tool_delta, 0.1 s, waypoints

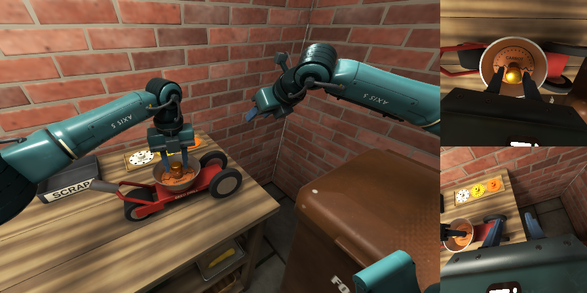R 109 215 473, -30 73 61, 90 0 44, 48. L -126 333 387, -1 100 1, 95 1 31, 39. Base. Camera 478, 0 57 82, 100 0 0

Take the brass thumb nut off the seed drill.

R500500500500500500500 L500500501501500554500 B500500500
